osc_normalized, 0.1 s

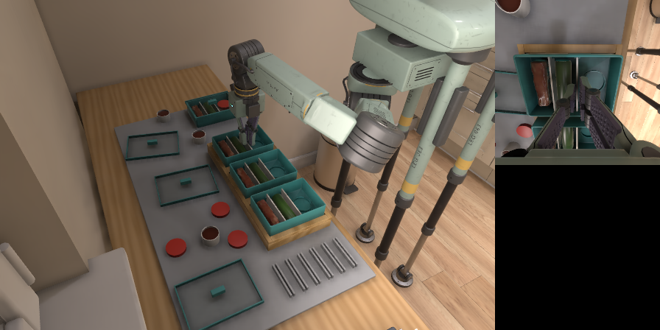R 556 -94 81, 0 0 -100, -100 0 0, 6. Base. Camera 897 640 715, -31 -67 -67, -90 43 0

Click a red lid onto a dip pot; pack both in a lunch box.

[0.000, 0.000, 0.032, 0.000, 0.000, 0.000, 0.87, 0.000, 0.000, 0.000]
